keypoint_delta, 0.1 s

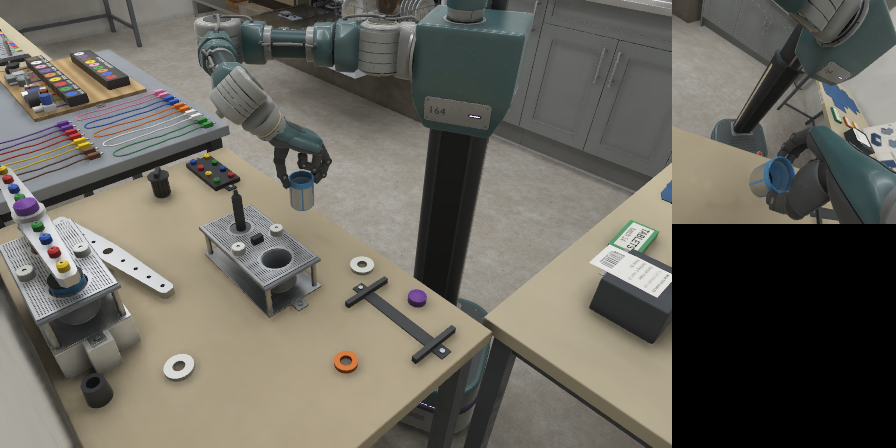R -71 514 829, 1 100 1, 90 -1 43, 43, tips 15 16 125, 23 74 125, 6 74 126, -10 41 56, -22 42 51. Base. Camera 1458, -1 60 80, 100 1 0

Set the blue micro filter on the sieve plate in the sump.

R487479453514500507488500494t501509499i499495499m500494499r499501499l500500500 B500500500
